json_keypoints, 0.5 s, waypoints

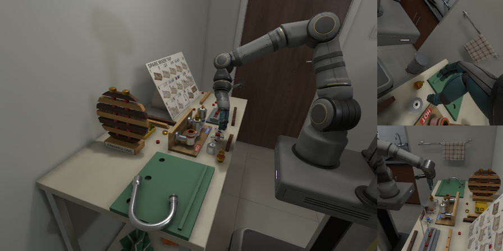R 390 34 146, -1 1 -100, -25 97 1, 46, tips 13 10 104, 20 69 105, 5 68 105. Base. Camera 303 693 493, 27 -83 -49, -94 -34 6
{"arm": {"points": [391.2, 32.8, 266.4, 398.2, 2.2, 146.0, 381.6, 65.9, 146.9], "thumb": [12.8, 10.0, 104.3], "index": [19.8, 68.7, 104.9], "middle": [5.4, 68.2, 105.2]}, "base": [0.0, 0.0, 0.000]}

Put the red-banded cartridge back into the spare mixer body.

{"arm": {"points": [368.7, 61.5, 187.9, 381.0, 31.0, 67.9, 356.6, 92.4, 68.0], "thumb": [13.0, 9.7, 104.3], "index": [20.2, 68.6, 105.0], "middle": [5.4, 68.8, 105.3]}, "base": [0.1, -0.1, 0.000]}
